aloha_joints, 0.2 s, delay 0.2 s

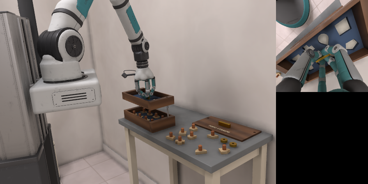R joints -45 32 115 -1 30 27, 410 345 145, 5 3 -100, 94 33 6, 4, tips 0 -7 145, 13 -8 140, 5 10 147, -6 10 146, -12 -8 140. Torso joints 751. Base. Camera 136 -840 463, 19 95 -24, 97 -21 -8
[-0.783, 0.563, 2.003, -0.024, 0.516, 0.471, 0.03, 0.000, -0.007, 0.145, 0.013, -0.008, 0.140, 0.005, 0.010, 0.147, -0.006, 0.010, 0.146, -0.012, -0.008, 0.140, 0.751, 0.000, 0.000, 0.000]

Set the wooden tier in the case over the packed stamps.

[-0.783, 0.581, 2.001, -0.024, 0.500, 0.471, 0.21, 0.000, 0.016, 0.126, 0.017, 0.009, 0.139, -0.015, -0.026, 0.108, 0.013, -0.024, 0.109, -0.015, 0.012, 0.137, 0.751, 0.000, 0.000, 0.000]
